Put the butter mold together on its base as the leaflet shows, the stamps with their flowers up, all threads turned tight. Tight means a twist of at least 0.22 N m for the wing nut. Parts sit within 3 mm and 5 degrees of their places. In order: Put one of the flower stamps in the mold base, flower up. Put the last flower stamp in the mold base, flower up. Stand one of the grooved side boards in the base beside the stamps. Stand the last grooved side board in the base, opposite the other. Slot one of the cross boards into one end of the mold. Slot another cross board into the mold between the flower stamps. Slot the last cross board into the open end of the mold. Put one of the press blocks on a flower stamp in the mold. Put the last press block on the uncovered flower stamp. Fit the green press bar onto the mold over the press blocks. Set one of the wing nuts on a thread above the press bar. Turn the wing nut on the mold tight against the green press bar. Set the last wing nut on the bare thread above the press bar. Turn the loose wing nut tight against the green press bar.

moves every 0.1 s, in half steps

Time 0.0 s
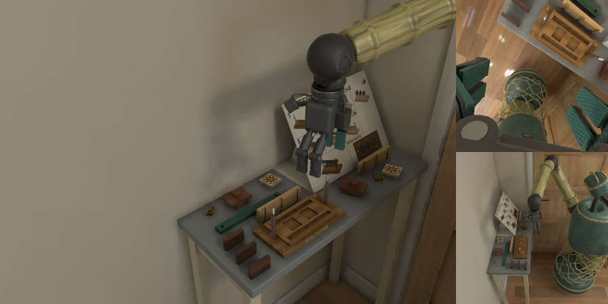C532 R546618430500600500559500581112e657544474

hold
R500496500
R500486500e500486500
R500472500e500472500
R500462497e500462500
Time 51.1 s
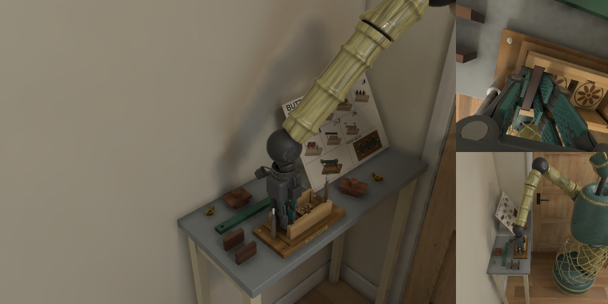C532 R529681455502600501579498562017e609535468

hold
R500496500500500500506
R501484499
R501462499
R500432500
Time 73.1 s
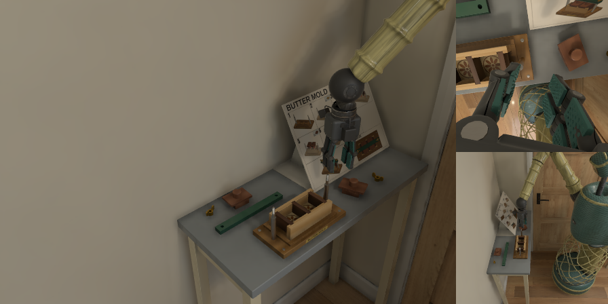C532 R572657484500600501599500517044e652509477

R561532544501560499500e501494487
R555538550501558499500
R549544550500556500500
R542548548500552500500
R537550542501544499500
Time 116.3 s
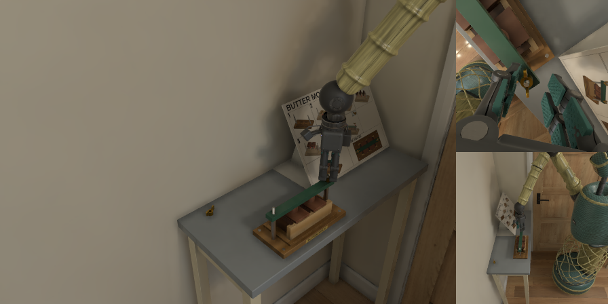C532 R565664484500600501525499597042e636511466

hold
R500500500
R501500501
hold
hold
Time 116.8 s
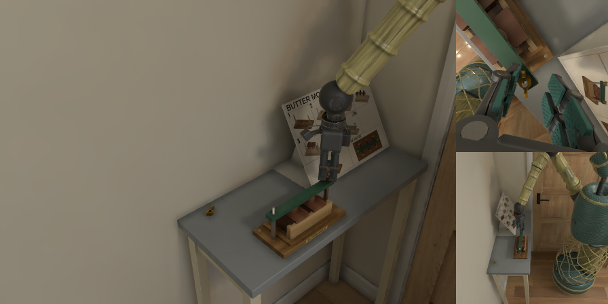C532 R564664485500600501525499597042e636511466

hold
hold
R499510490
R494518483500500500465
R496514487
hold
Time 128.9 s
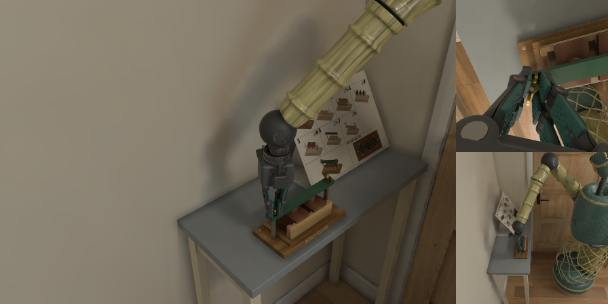C532 R522665449496600501600503509013e610524450

hold
hold
R500500500
hold
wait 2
R500500500500500500529
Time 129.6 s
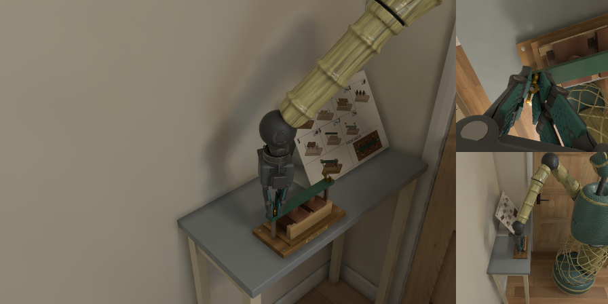C532 R522665449497600501600503508013e610524449

hold
hold
hold
hold
R506492500
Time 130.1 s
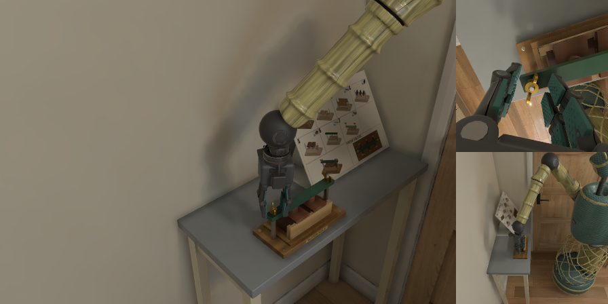C532 R522666449497600501600503508042e610524449

R516480501500500497500
R516480524500496494500
R508492557500492494500
R510502564499490496500
R525504545499488499500
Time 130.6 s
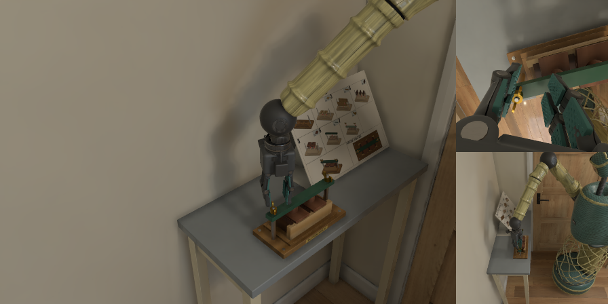C532 R525662456500600501599500511042e613523455

R538498507500488500500
R542496472503488500500e521480496
R534498443501488499500e514480480
R526500426500488500500
R510500425500488500500
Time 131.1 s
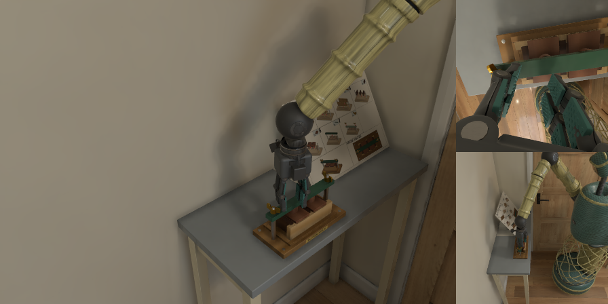C532 R534663452500600501597500523042e618519453

R493500431500488500500
R475502460499488499500
R460502491499488499500
R455500525497488500500
R453500552499488501500e486532551
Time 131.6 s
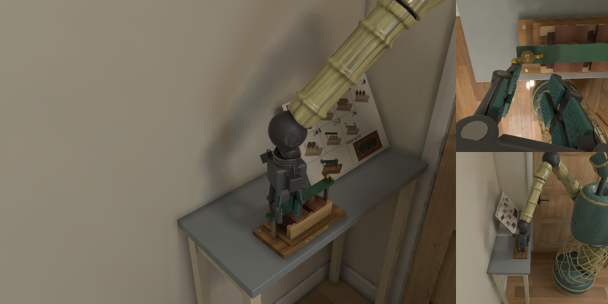C532 R529663442500600501594499534041e613522451

R462500572500488500500e491530557
R474502582500490500500e500526557
R496502569501490501500e510514550
R517500548501488501500e520502537
R535498518501488501500
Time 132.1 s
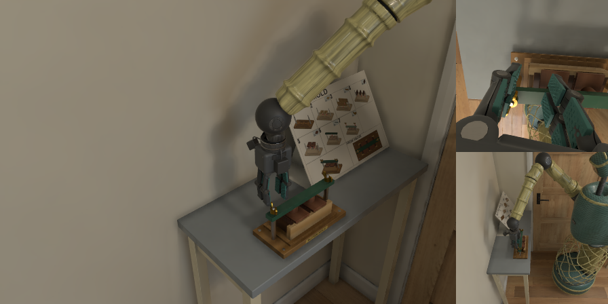C532 R523663460500600500589500545042e614527465

R548500489500488500500
R550500459501488499500
R547498436501488499500
R533498428500488500500
R513498434500488500500e497490477
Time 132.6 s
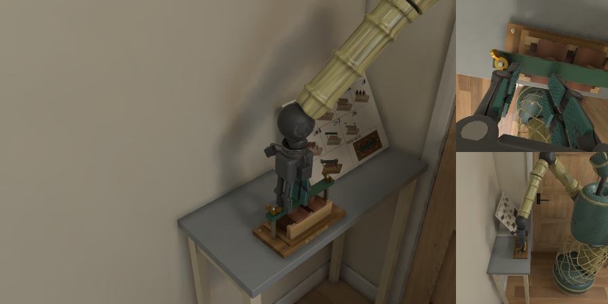C532 R535663449499600501584500555042e619520460

R490502456499488499500e486506492
R467502479499488499500e477518500
R449502508499490499500e475530517
R436502535500488500500e473538533
R441502557500488500500e480540542
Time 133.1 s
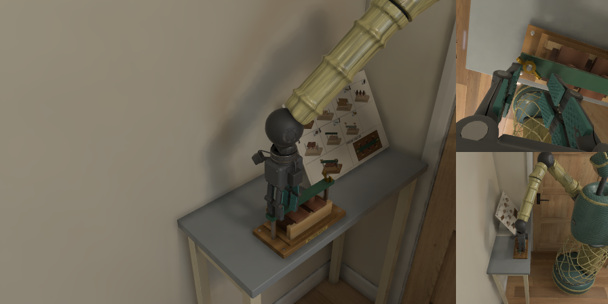C532 R527663446500600500578499562041e614526462

R450502569500488500500
R474502565500488500500
R500498551500490503500
R527498527500490503500
R549498504501488501500
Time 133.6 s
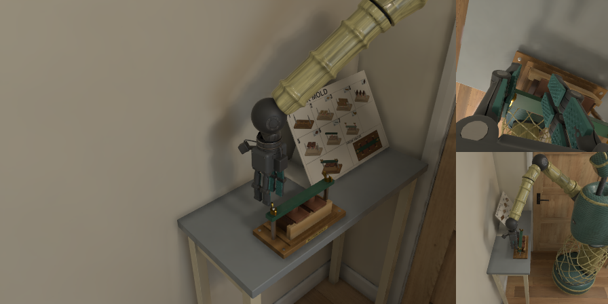C532 R521663461500600500570500571042e615531472

R562498477501488499500
R565498455501488499500e530468490
R552500442500488500500
R531500443500488500500
R501500453499488499500
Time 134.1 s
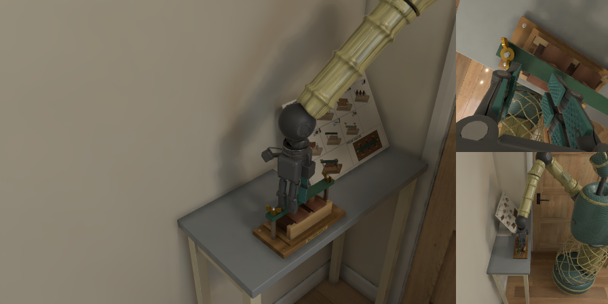C532 R535663451499600501561500579042e621523469

R475500469499488499500
R451502493499488499500
R431502515500488500500
R426502537500488500500e467546527
R431500549500490500500e475546537
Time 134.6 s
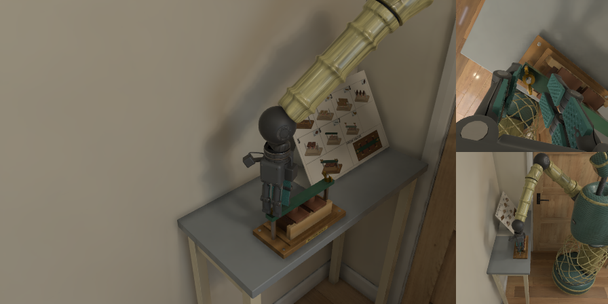C532 R522663450500600500552499585041e613531470

R456502555500490500500
R484500549501488501500
R517498534500488503500
R544498518500488503500
R566498499500488500500
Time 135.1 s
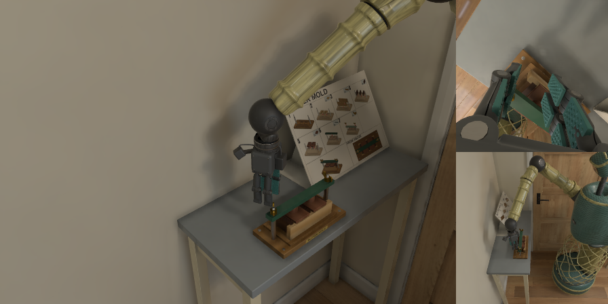C532 R518664461500600500544500590042e615534478

R578498479501488499500e542466506
R568498460501488499500
R548500455500488500500
R516502456500488500500
R484502462499488499500
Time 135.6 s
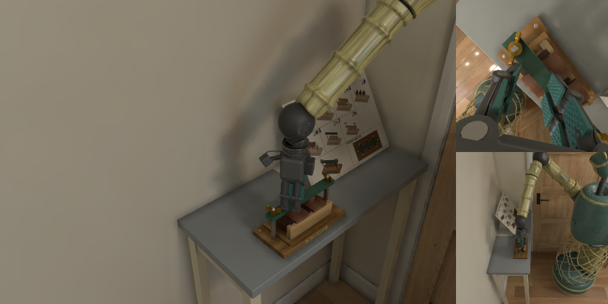C532 R534664452499600501532500595042e622527477

R453500479499488499500
R432500500500488500500e463538506
R443500508500492500500e472532508
R472500506e487516504
hold
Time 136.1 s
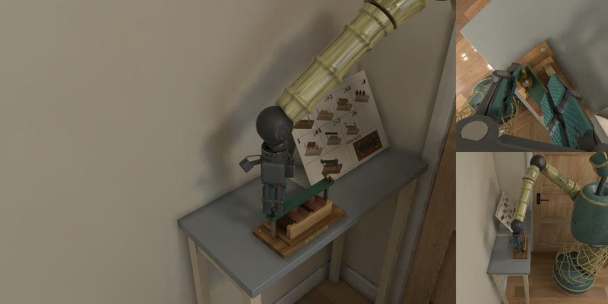C532 R522664451500600500524500597042e615534477

hold
hold
hold
hold
R499500501
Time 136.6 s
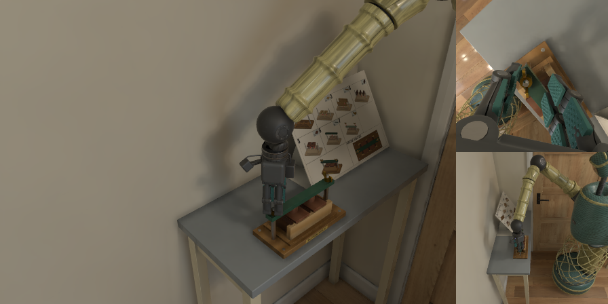C532 R522664451500600500524500597042e615534477

hold
hold
hold
hold
R499510490
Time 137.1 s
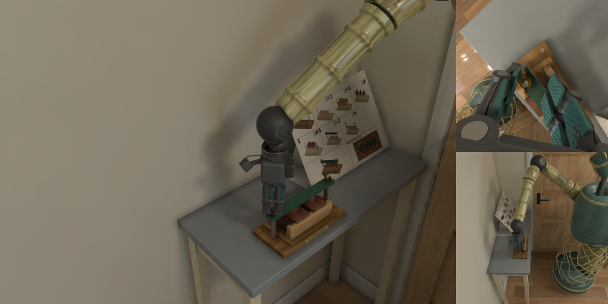C532 R522664451500600500524500597042e615534477

R497518483500500500465
R497514486
hold
hold
R501500501500506500500
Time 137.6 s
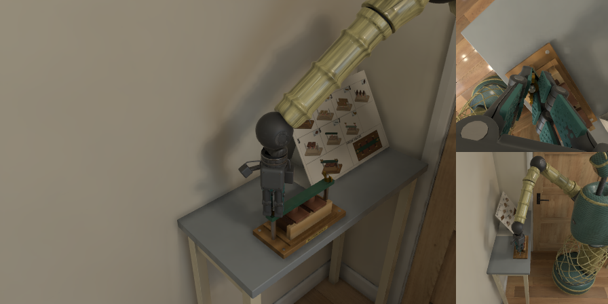C532 R522667449500600500525500597013e613535475

R501500501500536500500
R501500501500568500500e493478456
R500500500500584500500
R501500501501584501500e490474442
R501498501501564501500
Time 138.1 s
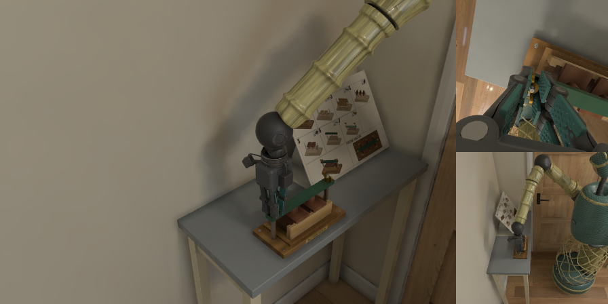C532 R522667449500600500577500563012e611530464

R501498501501544501500
R501498501501536501500
R501498501501534501500
R501498501501532501500
R501498501501532501500
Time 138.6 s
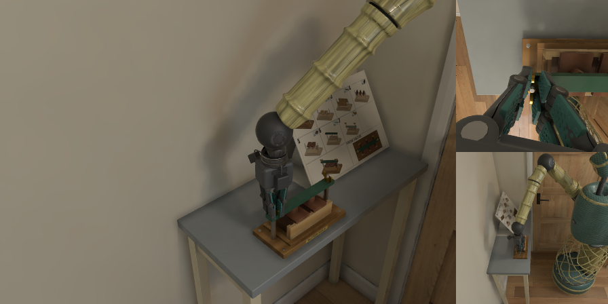C532 R522667449500600500594500535012e610527456

R501498501500534500500
R501498501501536499500
R501498501503536500500e496494473
R501498501501534501500
R501498501500522500500
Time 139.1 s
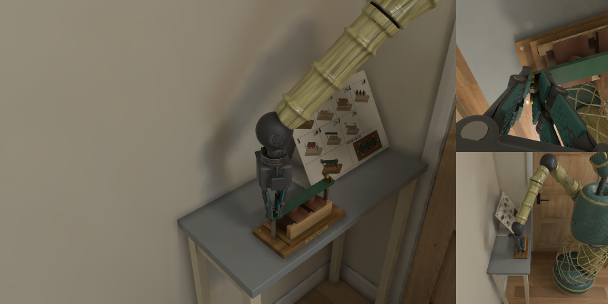C532 R522667448500600500600500507012e609526451

hold
hold
R501498501500504500521
hold
hold
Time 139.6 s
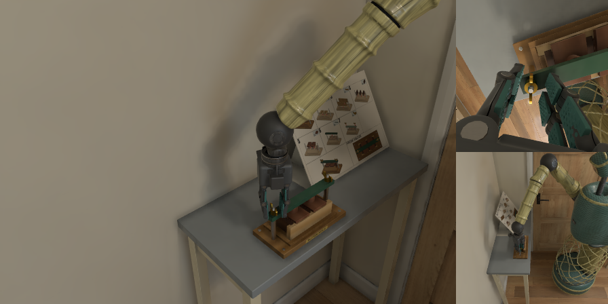C532 R522666449500600500600500505034e609525450

hold
R499498499
R500486500
R501470499
R501446499
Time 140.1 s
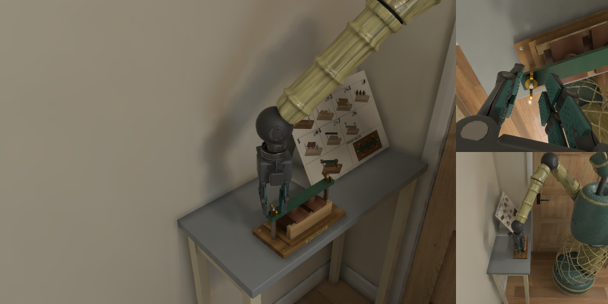C532 R522663449500600500600500505034e610524450

R501422496500500500536
R504410493
R507408490
R510418487e542466489
R511434486e535472490
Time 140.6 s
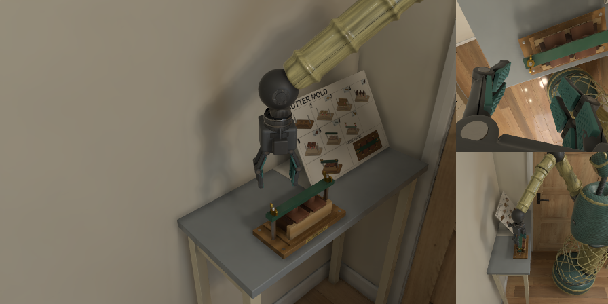C532 R524639446499600500600501505070e622513446

R510458487e524482493
R506474492e513488496
Re504496499
hold
R500500500
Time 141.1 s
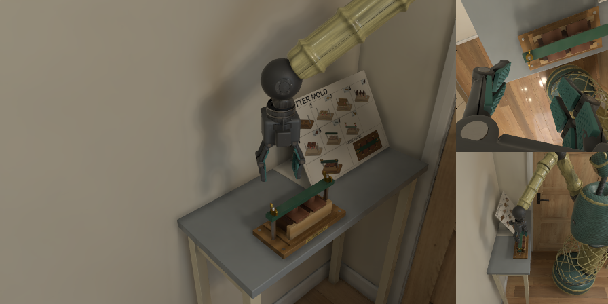C532 R525634445500600500600500505070e625510445

hold
hold
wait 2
R501498499
hold
hold
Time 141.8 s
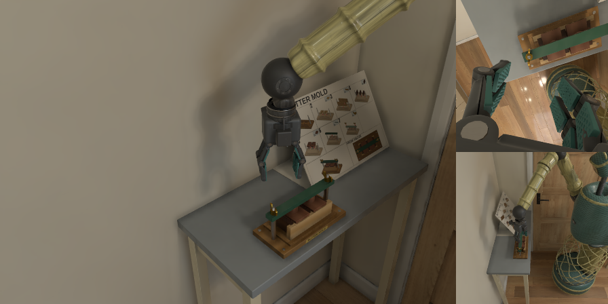C532 R525634445500600500600500505070e626510445

hold
hold
hold
hold
hold
